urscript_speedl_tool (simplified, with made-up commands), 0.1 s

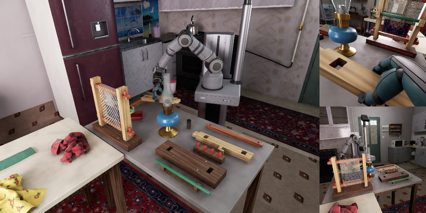R -17 643 1310, 42 82 -38, -67 0 -74, 45, tips 11 8 105, 16 64 105, 4 67 104. Base. Camera 1532, -2 47 88, 100 4 0

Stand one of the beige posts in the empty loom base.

speedl(in_tool([0.034, 0.070, -0.050, 0.00, 0.00, 0.00]), a=5)
rq_move(161)
set_thumb([0.000, 0.000, 0.000])
set_index([0.000, 0.000, 0.000])
set_middle([0.000, 0.000, 0.000])
set_base([0.000, 0.000, 0.00])
